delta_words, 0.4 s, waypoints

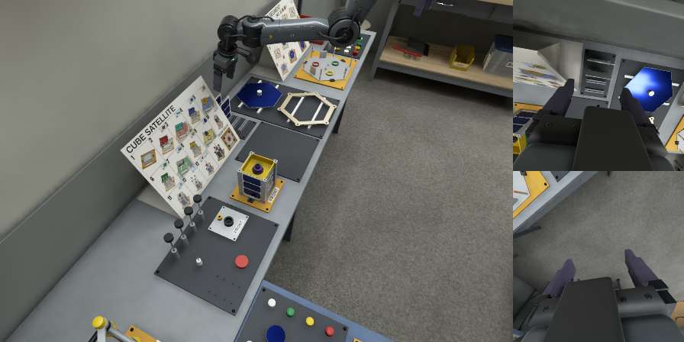R 790 584 1503, 0 100 0, 71 0 70, 94. L -123 652 1005, -18 98 9, 44 0 90, 86. Base. Camera 862, 0 76 65, 100 0 0

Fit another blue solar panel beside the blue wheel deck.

R right 0 L left 2 down 78 away 4 ccw 1 B500500500
